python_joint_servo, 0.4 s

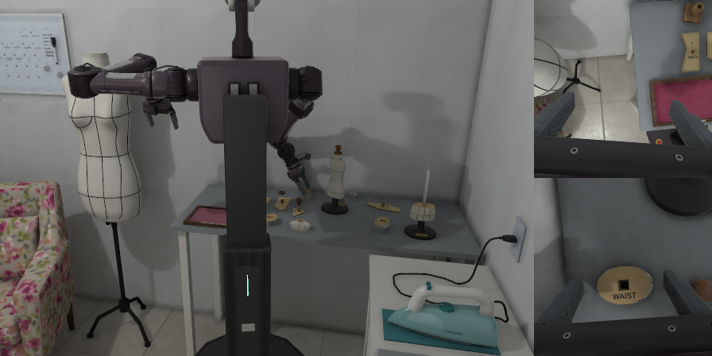R joints 68 6 -135 34 -69 8 60, 507 -303 43, -17 -46 -87, -94 34 0, 92. L joints 74 97 -63 133 -75 3 -77, 401 333 392, 35 -15 -92, -43 -90 -1, 110. Torso joints 924. Base. Camera -1463 33 816, 94 -7 -34, -7 -100 0
right.servo_j([1.188, 0.106, -2.355, 0.592, -1.204, 0.133, 1.039])
right.gripper.move(0.092)
left.servo_j([1.287, 1.687, -1.093, 2.316, -1.308, 0.061, -1.348])
left.gripper.move(0.110)
torso.move(0.924)
base.move(0.000, 0.000, 0.000)

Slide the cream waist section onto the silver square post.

right.servo_j([1.043, -0.022, -2.459, 0.279, -1.168, 0.269, 0.968])
right.gripper.move(0.084)
